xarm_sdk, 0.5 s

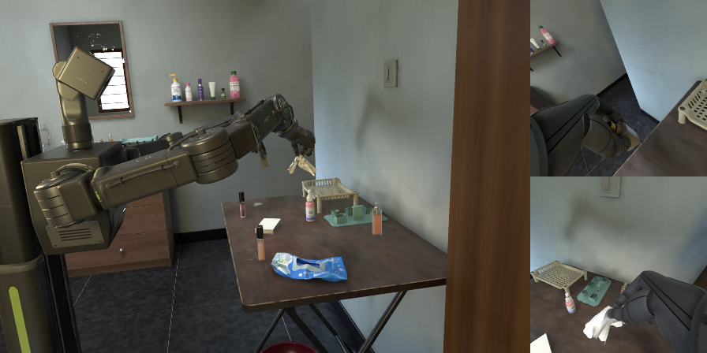R 634 77 1051, -1 56 -83, 100 1 0, 0, tips 14 33 106, 14 45 106, 5 36 58, -8 35 51, -18 34 46. L 609 631 955, 28 -8 -96, -27 -96 0, 14, tips 12 -24 104, 19 -51 105, 5 -51 105, -9 -36 47, -18 -35 43. Base. Camera 354 -1052 1252, 15 96 -22, 98 -16 -6
right.set_servo_cartesian([633.8, 77.3, 1050.7, -179.8, -33.8, 90.4])
right.set_gripper_position(0)
right.move_thumb(13.6, 32.8, 105.5)
right.move_index(13.7, 44.5, 105.9)
right.move_middle(5.3, 36.3, 57.8)
right.move_ring(-8.3, 34.8, 51.3)
right.move_little(-17.9, 33.9, 46.3)
left.set_servo_cartesian([609.2, 631.0, 954.9, -179.8, -17.1, -15.9])
left.set_gripper_position(146)
left.move_thumb(12.3, -24.4, 104.3)
left.move_index(19.3, -50.8, 105.1)
left.move_middle(5.1, -50.9, 105.0)
left.move_ring(-8.7, -36.1, 47.3)
left.move_little(-18.3, -35.0, 43.2)
base.move(0.0, 0.0, 0.0)

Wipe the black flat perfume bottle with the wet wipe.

right.set_servo_cartesian([633.9, 76.7, 1050.9, -179.8, -33.8, 90.4])
right.move_thumb(12.8, 41.1, 102.9)
right.move_index(14.7, 37.2, 104.0)
right.move_middle(5.3, 36.4, 58.2)
right.move_ring(-8.4, 35.0, 51.2)
right.move_little(-17.5, 33.9, 46.2)
left.set_servo_cartesian([609.2, 630.7, 955.4, -179.8, -17.1, -15.9])
left.set_gripper_position(0)
left.move_thumb(13.0, -42.4, 98.3)
left.move_index(18.0, -42.2, 102.2)
left.move_middle(4.7, -41.4, 100.9)
left.move_ring(-9.0, -35.6, 47.0)
left.move_little(-17.8, -34.2, 43.7)
base.move(23.2, 141.9, -0.1)
